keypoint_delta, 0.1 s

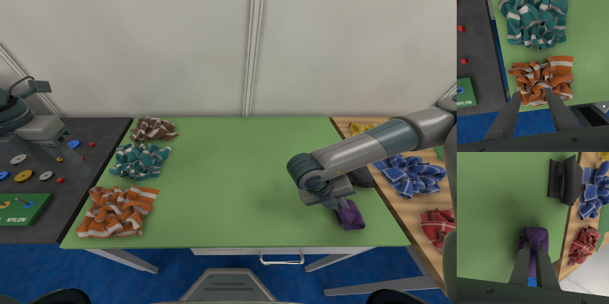R 367 525 231, 69 72 -4, 72 -70 -4, 11. L -407 366 258, -1 100 1, 100 1 1, 50. Base. Head 0 48. Camera 1365, 0 75 67, 100 0 0

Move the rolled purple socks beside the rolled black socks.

R503496500487511500507493499 L500500500 B500500500
